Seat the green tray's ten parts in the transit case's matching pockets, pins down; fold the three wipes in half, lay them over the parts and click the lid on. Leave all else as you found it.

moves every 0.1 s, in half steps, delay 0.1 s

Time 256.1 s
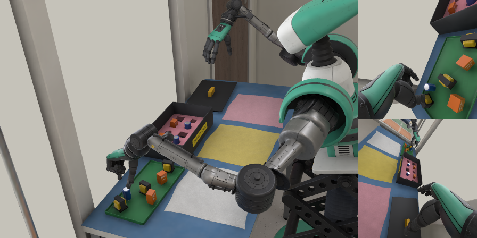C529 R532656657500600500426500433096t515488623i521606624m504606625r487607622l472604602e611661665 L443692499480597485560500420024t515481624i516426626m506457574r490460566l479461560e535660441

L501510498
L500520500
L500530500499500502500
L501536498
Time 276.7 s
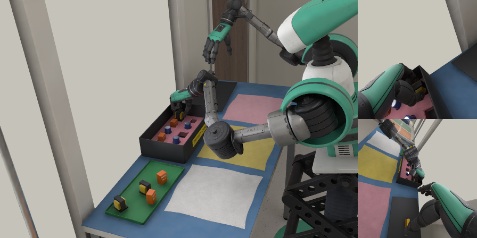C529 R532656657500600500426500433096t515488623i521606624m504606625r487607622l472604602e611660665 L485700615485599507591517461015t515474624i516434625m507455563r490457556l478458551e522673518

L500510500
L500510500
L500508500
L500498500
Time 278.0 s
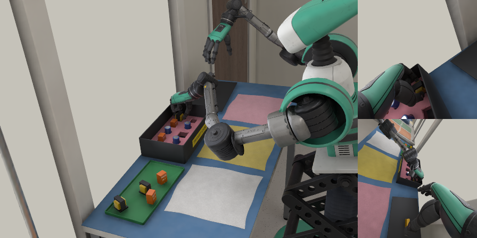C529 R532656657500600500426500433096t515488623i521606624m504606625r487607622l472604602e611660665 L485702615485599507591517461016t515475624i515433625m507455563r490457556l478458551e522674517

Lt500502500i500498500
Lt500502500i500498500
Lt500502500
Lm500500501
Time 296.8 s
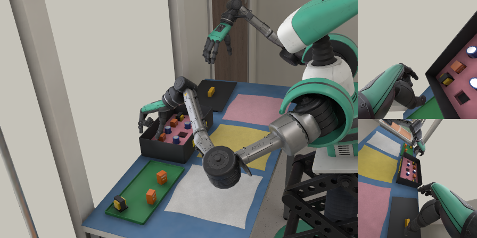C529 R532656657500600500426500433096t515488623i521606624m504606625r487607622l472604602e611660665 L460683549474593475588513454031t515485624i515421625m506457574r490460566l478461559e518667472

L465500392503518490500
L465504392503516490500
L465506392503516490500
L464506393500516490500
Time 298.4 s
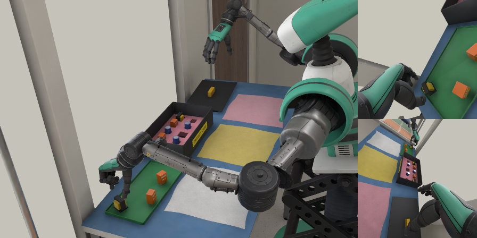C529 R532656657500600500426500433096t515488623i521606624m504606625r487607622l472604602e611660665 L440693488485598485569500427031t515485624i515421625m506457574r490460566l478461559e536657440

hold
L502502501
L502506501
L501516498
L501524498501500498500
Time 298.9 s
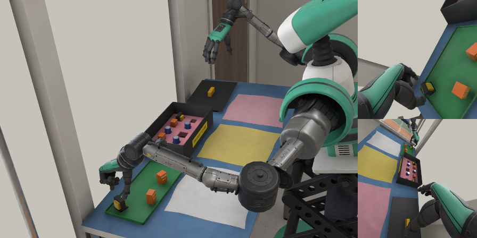C529 R532656657500600500426500433096t515488623i521606624m504606625r487607622l472604602e611660665 L440694488485598485569500427031t515485624i515421625m506457574r490460566l478461559e537657440

L503530500
L502528501
L502522501
L500512500
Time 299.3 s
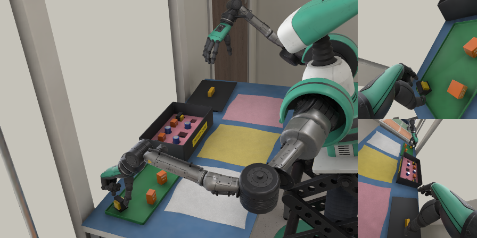C529 R532656657500600500426500433096t515488623i521606624m504606625r487607622l472604602e611660665 L440700488486598486569500428031t515485624i515421625m506457574r490460566l478461559e537658439

hold
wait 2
Lt500494500i500505500
hold
Li500505500
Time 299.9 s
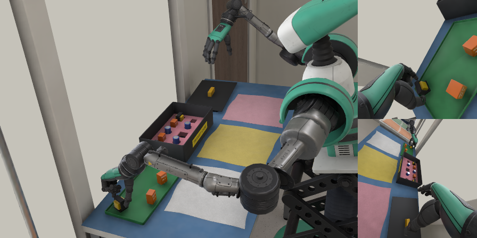C529 R532656657500600500426500433096t515488623i521606624m504606625r487607622l472604602e611660665 L440701488485598486569500428030t515484624i515422625m506457574r490460566l478461559e537659439

Lt500496500i500506500
Lt500497500i500506500
Lt500497500i500506500
Lt500500501i500501500
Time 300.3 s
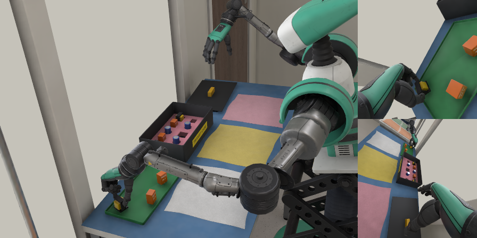C529 R532656657500600500426500433096t515488623i521606624m504606625r487607622l472604602e611660665 L440701488485598486569500428021t515478624i515429626m506457574r490460566l478461559e537659439

Lt501495499i501506498m500500499
Lt501489498i502512497m500500497r500500497l501500498
Lt501484496i502516496
Lm500500497r500500497l501499497
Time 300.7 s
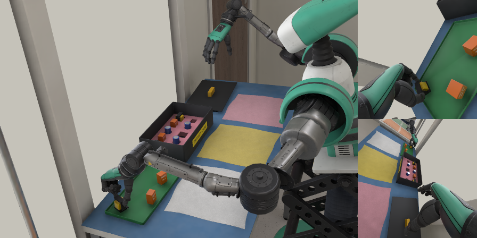C529 R532656657500600500426500433096t515488623i521606624m504606625r487607622l472604602e611660665 L440701488485598486569500428019t515478624i516431625m507457572r490460564l479461558e537659439

Lt501484496i502515496m500500497r500500497
Lm500500497l501500498
Li502516496m500500497r500500497l500500498
hold
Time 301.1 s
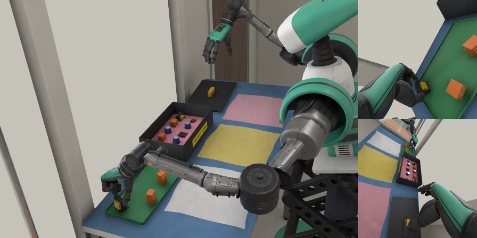C529 R532656657500600500426500433096t515488623i521606624m504606625r487607622l472604602e611660665 L440701488485598486569500428018t515477624i516431625m507457568r490460561l479460555e537659439

L500496500m500500497r500500497l500500498
L500488500
L502474501m500500497r500499497l500499498
L502456501
L505444506500502500500
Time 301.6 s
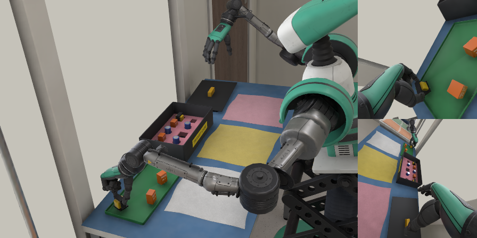C529 R532656657500600500426500433096t515488623i521606624m504606625r487607622l472604602e611660665 L440699488485598486569500428018t515477624i515431625m507457565r491460558l479460553e537658439

L509440517500506500500m500499499r499499499l500499499
L520448536500514500500
L532460560500524500500
L543472579500530500500
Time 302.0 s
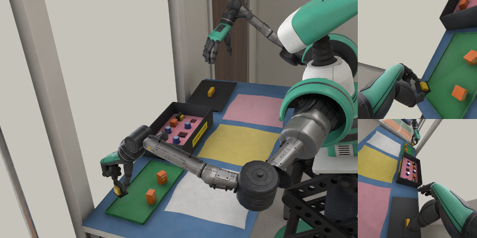C529 R532656657500600500426500433096t515488623i521606624m504606625r487607622l472604602e611660665 L442688492485598487565500424018t515477624i515431625m507456564r490458556l478458551e536657440

L546476587500534500500
L548478591500536500500
L548478591500536500500e478508526
L550478592500536500500e475506529
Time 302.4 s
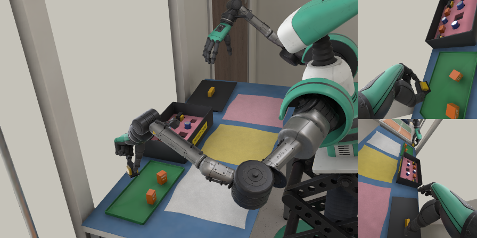C529 R532656657500600500426500433096t515488623i521606624m504606625r487607622l472604602e611660665 L451683509481598490546500411018t515477624i515431625m507456563r490458556l478458551e533658443

L550478592500536500500
L548480591500534500500
L548482591500534500500
L548486591500534500500
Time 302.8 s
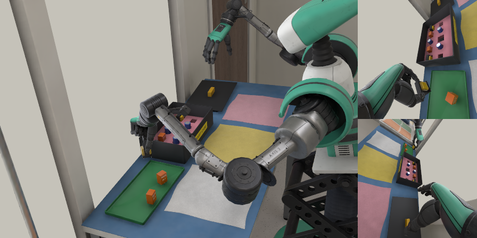C529 R532656657500600500426500433096t515488623i521606624m504606625r487607622l472604602e611660665 L461679529479598495522500402018t515477624i515431625m507456563r490458556l478458551e527660450

L550492592501534498500
L550496592501532498500
L550498592500532500500
L547498593500532500500
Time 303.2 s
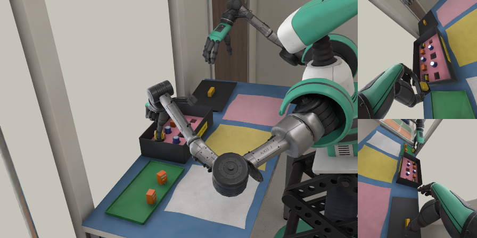C529 R532656657500600500426500433096t515488623i521606624m504606625r487607622l472604602e611660665 L471677548479598501498500400018t515477624i515431625m507456563r490458556l478458551e521663462

L547498593500532500500
L548500591500532500500e478500567
L547502590500532500500e483496568
L541510580500526500500
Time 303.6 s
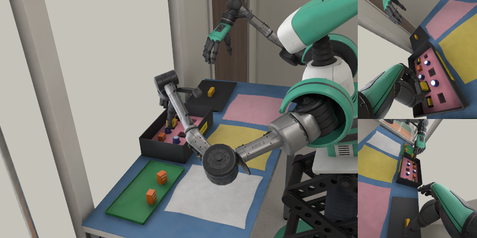C529 R532656657500600500426500433096t515488623i521606624m504606625r487607622l472604602e611660665 L481677567480598505475500403018t515477624i515431625m507456563r490458556l478458551e516664476

L532522566500520500500
L520538546502512501500
L509548527503506500500
L503554512
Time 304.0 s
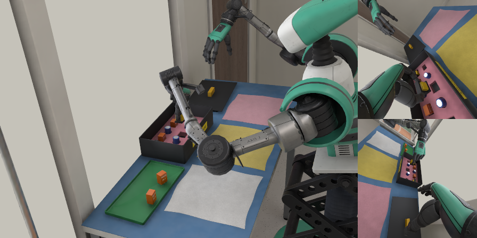C529 R532656657500600500426500433096t515488623i521606624m504606625r487607622l472604602e611660665 L488681582481598508461499408018t515477624i515431625m507456563r490458556l478458551e515666487

L500552503
L500542500
L500526500
L500512500
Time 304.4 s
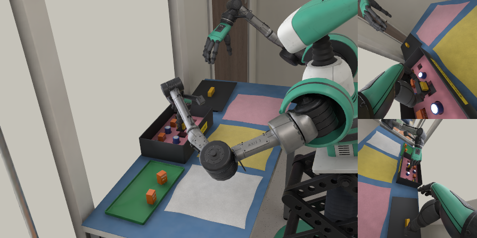C529 R532656657500600500426500433096t515488623i521606624m504606625r487607622l472604602e611660665 L488692583481598509460500408018t515477624i515431625m507456563r490458556l478458551e517670487

hold
hold
hold
L500502500
L500506500497498500500
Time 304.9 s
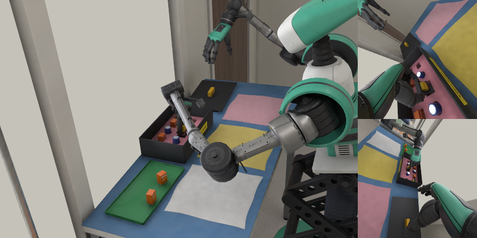C529 R532656657500600500426500433096t515488623i521606624m504606625r487607622l472604602e611660665 L488694583481598509460501408018t515477624i515431625m507456563r490458556l478458551e517671486

L503510500496496499500
L503510500
L502510501
L500508500
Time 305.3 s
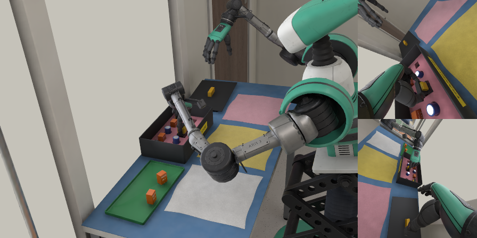C529 R532656657500600500426500433096t515488623i521606624m504606625r487607622l472604602e611660665 L489696583481598506462499408018t515477624i515431625m507456563r490458556l478458551e517672487

L500508500
L500510500
L500510500
L501508498
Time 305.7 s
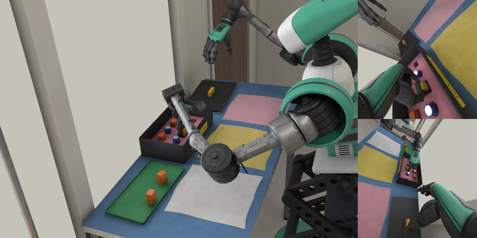C529 R532656657500600500426500433096t515488623i521606624m504606625r487607622l472604602e611660665 L488698583481598506462499408018t515477624i515431625m507456563r490458556l478458551e518672486

L501508498
L500508500
L500510500
L500510500
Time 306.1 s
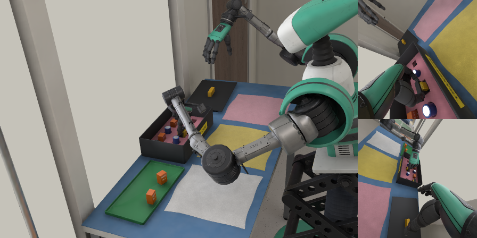C529 R532656657500600500426500433096t515488623i521606624m504606625r487607622l472604602e611660665 L488700583481598507462499408018t515477624i515431625m507456563r490458556l478458551e518673486

L501508498
L500498500
L500498500
hold
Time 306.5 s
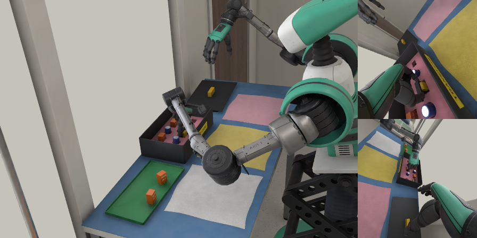C529 R532656657500600500426500433096t515488623i521606624m504606625r487607622l472604602e611660665 L488701583481598507462499408019t515477624i515432625m507456563r490458556l478458551e518674486

hold
hold
hold
Lt502487497i501512497m500499499r500499499
Lt501495499i501505499m500500499r500499500
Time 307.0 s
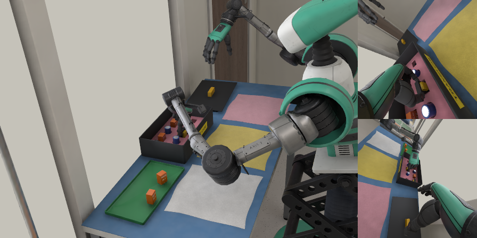C529 R532656657500600500426500433096t515488623i521606624m504606625r487607622l472604602e611660665 L488701583481598507462499408019t515477624i515432625m507456563r490458556l478458551e518674486

Lt500501500i500499500m500501500r500501500
Li500499500m500501501r500501500
Lt499502500i500498500
Li500498500
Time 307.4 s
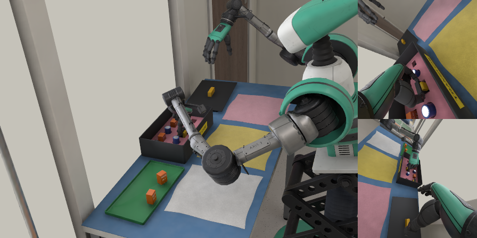C529 R532656657500600500426500433096t515488623i521606624m504606625r487607622l472604602e611660665 L488701583481598507462499408021t515479624i515430625m507456563r490459556l478458551e518674486

Lt499503500i500496500
Lt500503500i500497500
Lt500501500i500497500m500500503r500501502l500501502
Lm500500506r500501506l501502503
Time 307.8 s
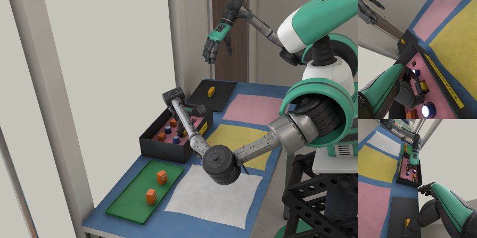C529 R532656657500600500426500433096t515488623i521606624m504606625r487607622l472604602e611660665 L488701583481598507462499408025t515482624i515426625m507456564r490459556l478458551e518674486

Lm500501507r500501505l501502505
Lm500500506l500501504
Lm500500505r500500502
Lr500500502l500500502
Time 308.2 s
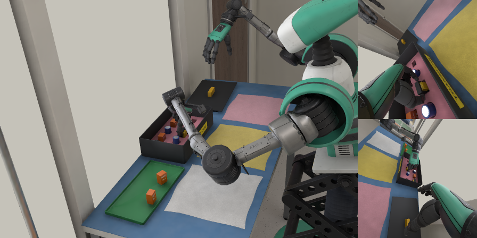C529 R532656657500600500426500433096t515488623i521606624m504606625r487607622l472604602e611660665 L488701583481598507462499408026t515482624i515425625m507457571r490460561l479461556e518674486

Lr500500502
Lr500500502l501500502
Lr500500502
Lr500500502
Ll500500501
hold
L500492500
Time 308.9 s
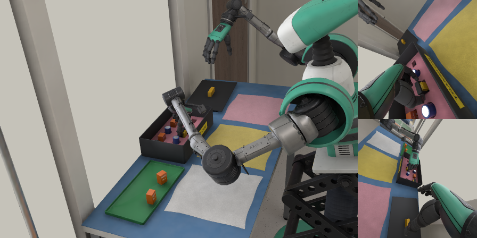C529 R532656657500600500426500433096t515488623i521606624m504606625r487607622l472604602e611660665 L488701583481598507462499408026t515481624i515425625m507457574r490460565l479461559e518674486

L500482500
L501460498
L501442498
L499432494501498498500
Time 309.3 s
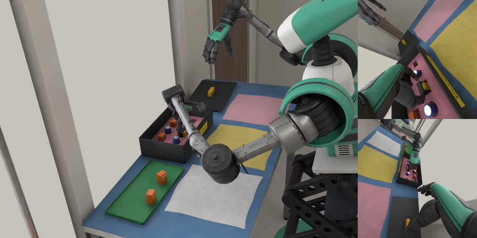C529 R532656657500600500426500433096t515488623i521606624m504606625r487607622l472604602e611660665 L488697583481598506462499408026t515481624i515425625m507457574r490460566l479461560e517672486

L499436489500494497500
L494452472499484494500
L488470457501476493500
L483486444500470490500
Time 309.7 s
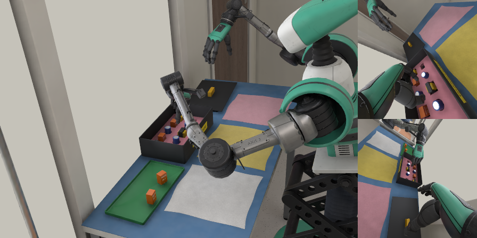C529 R532656657500600500426500433096t515488623i521606624m504606625r487607622l472604602e611660665 L488684581483598506466500406026t515481624i515425625m507457574r490460566l479461560e516668486

L484492439500468487500
L484496436500468487500
L484496436500466487500
L482496438501466488500
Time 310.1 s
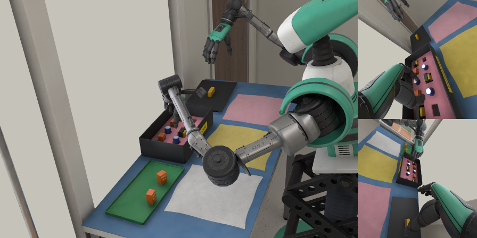C529 R532656657500600500426500433096t515488623i521606624m504606625r487607622l472604602e611660665 L485683568490599503488502401026t515481624i515425625m507457574r490460566l479461560e518668475

L482496438500466487500
L482496435500466487500e518488448
L482496435499466489500e519484446
L482498435500466490500
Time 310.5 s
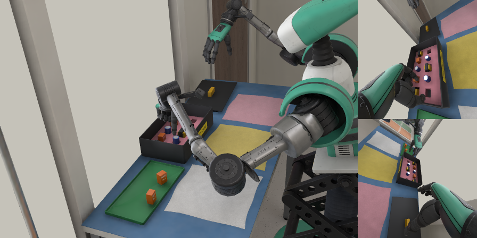C529 R532656657500600500426500433096t515488623i521606624m504606625r487607622l472604602e611660665 L481682555498600502513502401026t515481624i515425625m507457574r490460566l479461560e521667464

L482502435501468488500
L482504432504468488500
L480506431507468488500
L479508430507466488500
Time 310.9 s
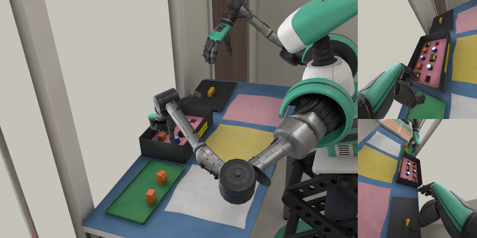C529 R532656657500600500426500433096t515488623i521606624m504606625r487607622l472604602e611660665 L478682542506600503536501407026t515481624i515425625m507457574r490460566l479461560e527664453

L479508430506466489500
L481508430506468489500
L483510431506468489500
L482516438506472489500
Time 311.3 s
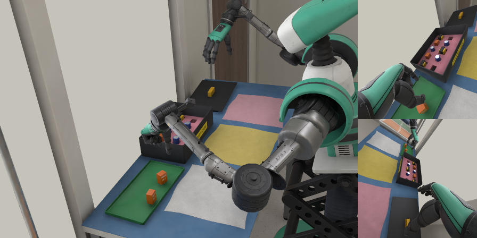C529 R532656657500600500426500433096t515488623i521606624m504606625r487607622l472604602e611660665 L473684527512599510557502418026t515481624i515425625m507457574r490460566l479461560e534661443

L485522448505476494500
L490532467504484495500
L495538484
L498534496
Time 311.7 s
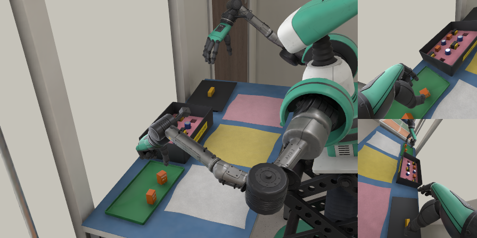C529 R532656657500600500426500433096t515488623i521606624m504606625r487607622l472604602e611660665 L471688517515598516571501429026t515481624i515425625m507457574r490460566l479461560e541656436

L500522497500498500500
hold
hold
L502500501
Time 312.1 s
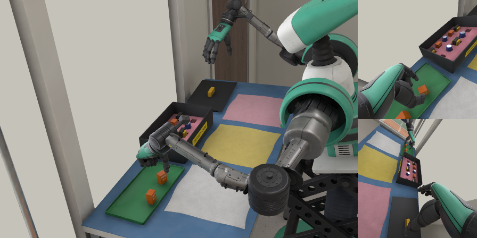C529 R532656657500600500426500433096t515488623i521606624m504606625r487607622l472604602e611660665 L470693516516597517572501430026t515481624i515425625m507457574r490460566l479461560e542656435

hold
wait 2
L500502500
L500506500
L500516500498500499500
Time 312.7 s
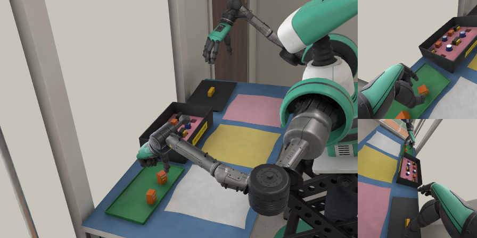C529 R532656657500600500426500433096t515488623i521606624m504606625r487607622l472604602e611660665 L470694516515597517572501430026t515481624i515425625m507457574r490460566l479461560e542656435

L500524500
L500530500
L499528502499502502500
L500520503
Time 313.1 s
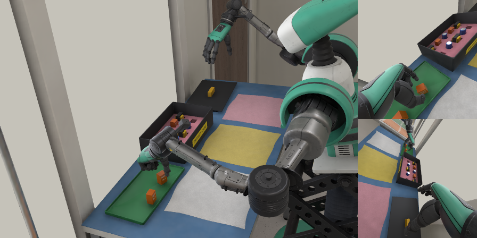C529 R532656657500600500426500433096t515488623i521606624m504606625r487607622l472604602e611660665 L470698516516597516572500430026t515481624i515425625m507457574r490460566l479461560e542657435

L502512501
hold
hold
hold
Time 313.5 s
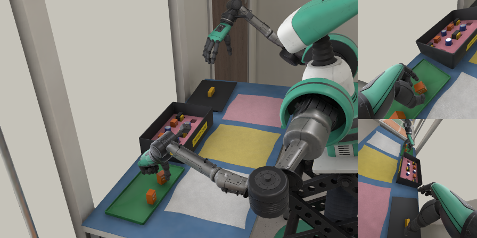C529 R532656657500600500426500433096t515488623i521606624m504606625r487607622l472604602e611660665 L470701517516598516571500430026t515481624i515425625m507457574r490460566l479461560e542658435

Lt500495500i500505500
hold
Li500505500
Lt500496500i500505500
Li500505500
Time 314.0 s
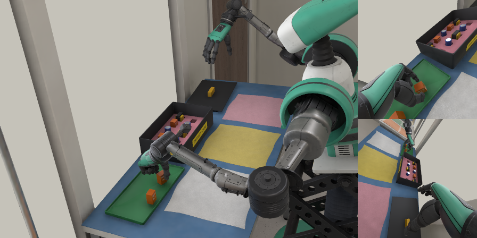C529 R532656657500600500426500433096t515488623i521606624m504606625r487607622l472604602e611660665 L470701517516598516571500430019t515477624i515429625m507457574r490460566l479461560e542658435

Lt500496500i500505500
Lt500496500i500505500
Lt500496500i500505500
Lt500496500i500506500
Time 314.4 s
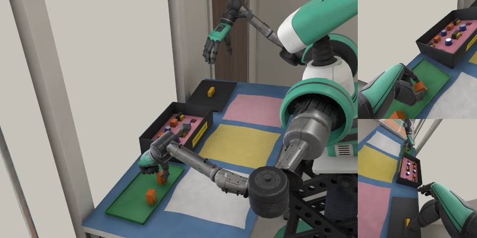C529 R532656657500600500426500433096t515488623i521606624m504606625r487607622l472604602e611660665 L470701517516598516571500430012t515473624i515435626m507457574r490460566l479461560e542658435

Lt500496500i501506500
L500500500t500498500i500504499
Lt501492498i502508497m500500498r500500498l500500498
Lt501486496i502513495m500500497r500500497l501500497
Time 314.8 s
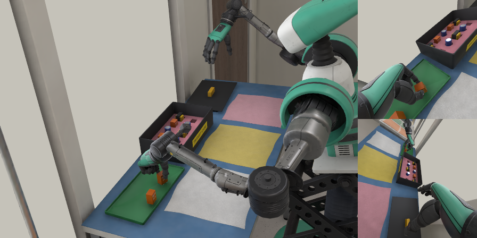C529 R532656657500600500426500433096t515488623i521606624m504606625r487607622l472604602e611660665 L470701517516598516571500430009t515471625i515439626m507457574r490460566l479461560e542658435

Lt501485495i502513495m500500497
Lt501485495i502515495m500500497r500500497l501499497
Lm500500497r500500497
Lm500500497l500500498
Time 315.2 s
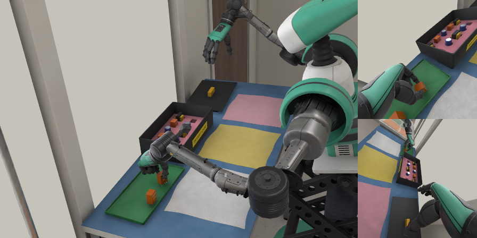C529 R532656657500600500426500433096t515488623i521606624m504606625r487607622l472604602e611660665 L470701517516598516571500430007t515470624i515439625m507456571r490460562l479460556e542658435

Lm500500497r500500497l500500498
hold
L500496500m500500497r500499497l500499498
L500490500
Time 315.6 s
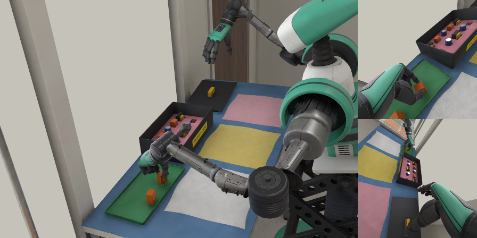C529 R532656657500600500426500433096t515488623i521606624m504606625r487607622l472604602e611660665 L470701517516598516571500430007t515470624i515439625m507456567r490460559l479460554e542658435

L500474500m500500497l500499498
L500458500
L502444504m500499498r500499499
L503438512500498500500
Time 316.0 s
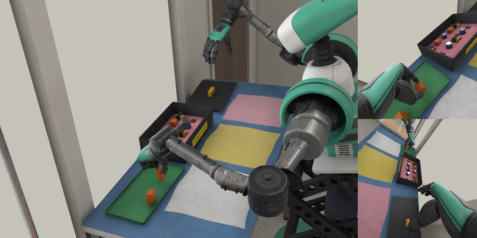C529 R532656657500600500426500433096t515488623i521606624m504606625r487607622l472604602e611660665 L470695517516598516571500430007t515470624i515439625m507456564r490459557l478459552e542657436

L506440528501496498500
L512444547501494498500r499499499
L516450564500492500500e468512531
L519456573500490500500
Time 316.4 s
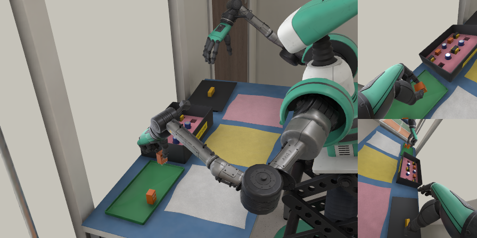C529 R532656657500600500426500433096t515488623i521606624m504606625r487607622l472604602e611660665 L472683524516597517574500432008t515470624i515439625m507455563r490458556l478459551e538658439

L524464580500490500500
L526476587500490500500
L530486592500490500500
L530494595500490500500
